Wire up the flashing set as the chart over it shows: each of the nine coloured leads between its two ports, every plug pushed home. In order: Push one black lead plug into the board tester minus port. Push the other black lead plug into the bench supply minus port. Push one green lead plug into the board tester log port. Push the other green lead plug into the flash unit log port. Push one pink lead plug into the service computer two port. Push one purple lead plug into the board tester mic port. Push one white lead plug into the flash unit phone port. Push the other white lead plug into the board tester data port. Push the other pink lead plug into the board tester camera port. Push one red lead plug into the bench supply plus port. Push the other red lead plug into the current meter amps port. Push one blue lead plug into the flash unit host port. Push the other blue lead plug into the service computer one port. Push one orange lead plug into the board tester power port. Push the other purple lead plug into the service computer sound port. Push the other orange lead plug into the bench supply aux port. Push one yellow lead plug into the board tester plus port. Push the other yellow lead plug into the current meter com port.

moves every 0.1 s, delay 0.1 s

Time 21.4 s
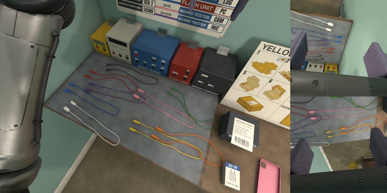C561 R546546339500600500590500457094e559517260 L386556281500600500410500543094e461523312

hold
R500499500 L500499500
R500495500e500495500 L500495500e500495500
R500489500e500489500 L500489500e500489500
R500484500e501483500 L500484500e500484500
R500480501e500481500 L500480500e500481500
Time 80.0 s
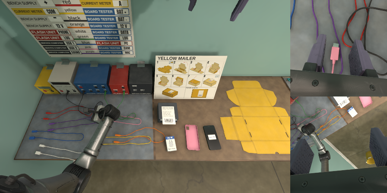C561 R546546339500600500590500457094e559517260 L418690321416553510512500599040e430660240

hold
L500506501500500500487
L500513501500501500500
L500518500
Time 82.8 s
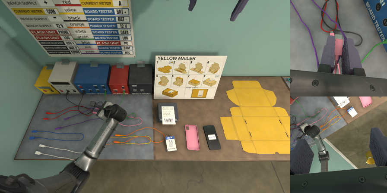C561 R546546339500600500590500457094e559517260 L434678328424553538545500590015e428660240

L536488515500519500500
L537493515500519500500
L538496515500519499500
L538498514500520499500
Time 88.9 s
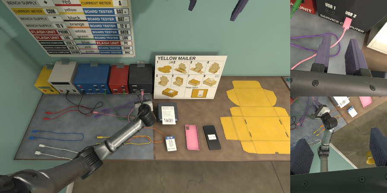C561 R546546339500600500590500457094e559517260 L497677342479556581597500525027e441657256

L492489467500480501500
L485490477500480501500
L476493489500480501500
L469496499500480501500
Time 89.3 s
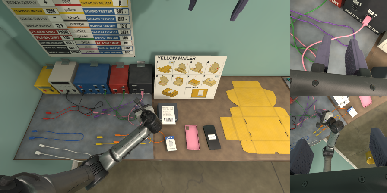C561 R546546339500600500590500457094e559517260 L492673330457555571586501551027e448659247

L465497504500481501500
L464498505501481500513
L463500505501481500500
L463502505500481501500e506499501
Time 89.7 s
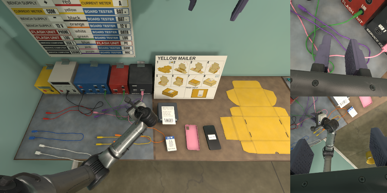C561 R546546339500600500590500457094e559517260 L475672331437555555566500575027e449658247

L463502505500480501500e513498498
L465502504500480501500e516498498
L465503504500481501500e516497501
L465506504500481500500e510497506
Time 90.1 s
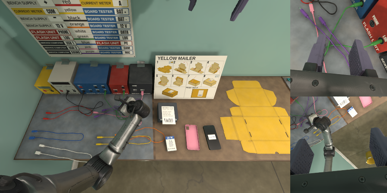C561 R546546339500600500590500457094e559517260 L462673333425554537545501589040e453658247

L465509504501481500500e505497510
L466512504501481501500e509496511
L468517503500481501500e509495513
L470522503500482500500e503495518
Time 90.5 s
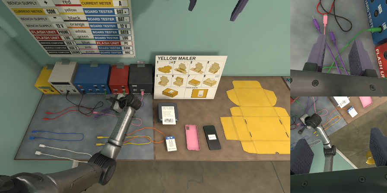C561 R546546339500600500590500457094e559517260 L447678335417553515518501598040e457657250

L469526504500482500500
L473525503501484501500
L482520502501488501500
L491513500500493500500
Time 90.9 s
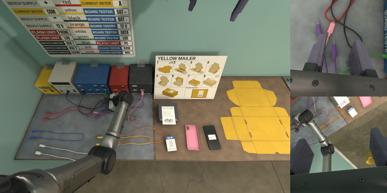C561 R546546339500600500590500457094e559517260 L435688336415552495494500600040e457655259

L496506500
hold
L500500500
hold
L501502500500500498482
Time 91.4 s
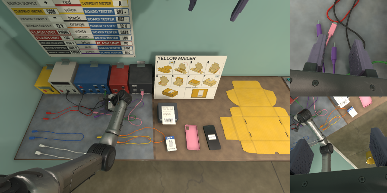C561 R546546339500600500590500457094e559517260 L433690336415553491490500599040e456654261

L501505500501499495500
L500508499502497491500
L500511499502496487500
L501513499502496486500
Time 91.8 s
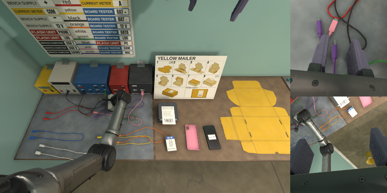C561 R546546339500600500590500457094e559517260 L434692336419558490488500599028e456654261

L501515500502497488500
L501514499501498492500
L501512499500499496500
L500508500
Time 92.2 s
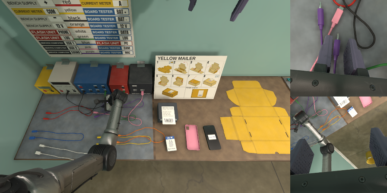C561 R546546339500600500590500457094e559517260 L434698336431571488483500599022e457654261

hold
hold
L500500500500500500478
hold
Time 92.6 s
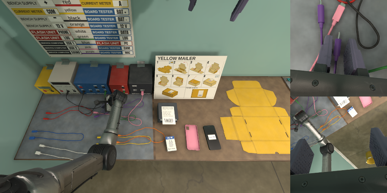C561 R546546339500600500590500457094e559517260 L434700336432572488483500598022e457654261

hold
hold
hold
hold
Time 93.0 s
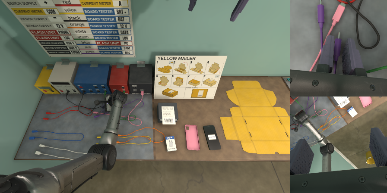C561 R546546339500600500590500457094e559517260 L434700336432572488483500598013e457654261

hold
hold
hold
hold
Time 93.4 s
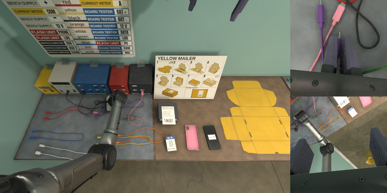C561 R546546339500600500590500457094e559517260 L434700336432572488483500598009e457654261

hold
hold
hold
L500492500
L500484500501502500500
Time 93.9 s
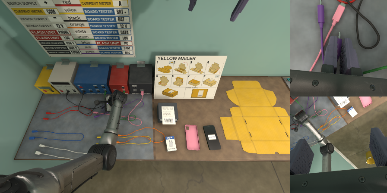C561 R546546339500600500590500457094e559517260 L434700336432572488483500598009e457654261

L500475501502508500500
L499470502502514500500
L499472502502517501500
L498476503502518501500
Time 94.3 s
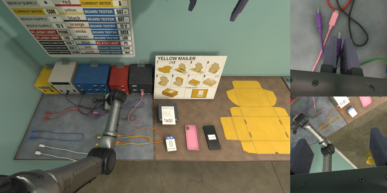C561 R546546339500600500590500457094e559517260 L434691336431573497493498600011e456655257

L498478503502519501500
L499478503503519501500
L499478503503518502500
L499477503503518502500
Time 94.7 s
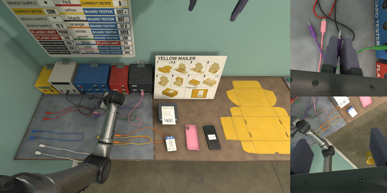C561 R546546339500600500590500457094e559517260 L433681337432572518521495598010e451658249

L499476503502518502500
L498475502502518502500e484503488
L499475502503518502500
L499475502503519502500
